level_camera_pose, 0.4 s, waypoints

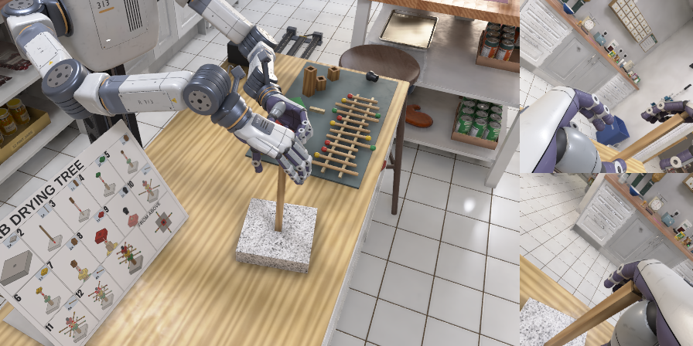R 46 646 665, 17 98 -5, 94 -18 -28, 80, tips 15 0 124, 21 95 125, 4 95 125, -12 93 122, -28 94 107. L 59 673 801, -24 6 -97, -97 2 24, 44, tips 15 -18 124, 23 -77 125, 7 -76 125, -10 -40 66, -21 -39 60. Base. Camera 882, 0 70 71, 100 -1 0
R511662416517598495594482472080t500500500i500500500m500500500r500500500l500500500 L515668450476506403403502524044t500500500i500500500m500500500r500500500l500500500 B500500500

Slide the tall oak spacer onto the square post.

R511649416517598494592482465081t500499499m500500501r500501500l500501500 L516652472467518407406504534044r500500499
